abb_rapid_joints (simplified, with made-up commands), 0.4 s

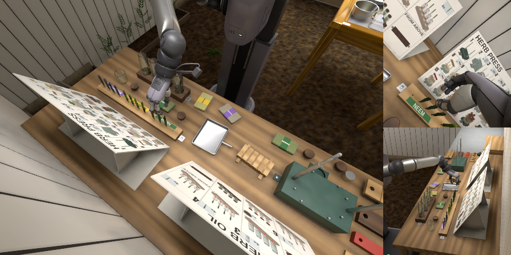R joints 117 18 65 75 88 61 -120, 625 -5 145, -1 0 -100, 100 0 -1, 20, tips 12 23 105, 20 55 106, 5 56 106, -8 34 55. Torso joints 659. Base. Camera 863 277 652, -40 -28 -87, -58 82 0
MoveAbsJ [117.2,18.3,64.9,75.2,87.9,60.6,-120.5], v10, fine, tool0;
g_MoveTo 19.7;
Set_thumb [12.3,23.4,104.9];
Set_index [19.6,55.2,105.5];
Set_middle [5.0,56.2,105.9];
Set_ring [-8.3,33.8,55.2];
Set_torso [659.5];
Set_base [0.0,0.0,0.0];

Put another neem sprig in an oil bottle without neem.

MoveAbsJ [112.2,18.5,62.9,77.5,81.4,56.3,-114.9], v150, fine, tool0;
g_MoveTo 19.6;
Set_thumb [12.2,23.5,104.9];
Set_index [19.5,55.2,105.5];
Set_ring [-8.3,33.8,55.3];
Set_base [0.0,0.1,0.0];
